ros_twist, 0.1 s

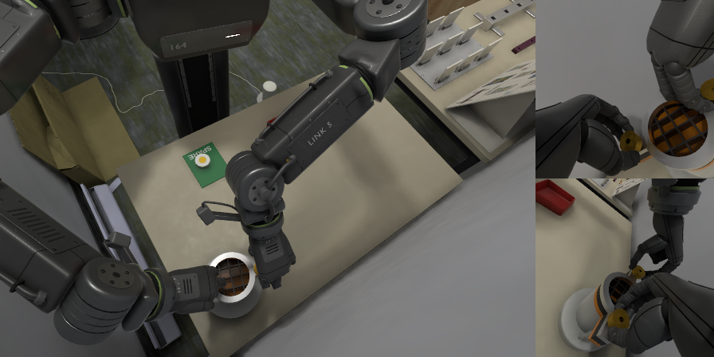R 572 -165 171, 0 -3 -100, 16 99 -3, 18, tips 14 24 104, 21 55 106, 4 55 105, -8 34 49, -18 34 44. L 585 -53 170, -1 0 -100, -100 -3 1, 18, tips 12 -24 104, 19 -56 105, 4 -53 105, -8 -34 49, -18 -34 43. Base. Camera 640 -125 722, -35 24 -90, 38 92 10

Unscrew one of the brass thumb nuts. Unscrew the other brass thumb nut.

right_twist: {linear: {x: 0.003, y: 0.009, z: -0.002}, angular: {x: 0.04, y: 0.00, z: 0.27}}
right_gripper: {position: 0.004}
right_thumb: {thumb_x: 0.000, thumb_y: 0.000, thumb_z: 0.000}
right_index: {index_x: 0.000, index_y: 0.000, index_z: 0.000}
right_middle: {middle_x: 0.000, middle_y: 0.000, middle_z: 0.000}
right_ring: {ring_x: 0.000, ring_y: 0.000, ring_z: 0.000}
right_little: {little_x: 0.000, little_y: 0.000, little_z: 0.000}
left_twist: {linear: {x: -0.003, y: -0.004, z: 0.000}, angular: {x: 0.08, y: 0.00, z: 0.27}}
left_gripper: {position: 0.003}
left_thumb: {thumb_x: 0.000, thumb_y: 0.000, thumb_z: 0.000}
left_index: {index_x: 0.000, index_y: 0.000, index_z: 0.000}
left_middle: {middle_x: 0.000, middle_y: 0.000, middle_z: 0.000}
left_ring: {ring_x: 0.001, ring_y: -0.009, ring_z: -0.007}
left_little: {little_x: 0.000, little_y: 0.000, little_z: 0.000}
cmd_vel: {linear: {x: 0.000, y: 0.000}, angular: {z: 0.00}}
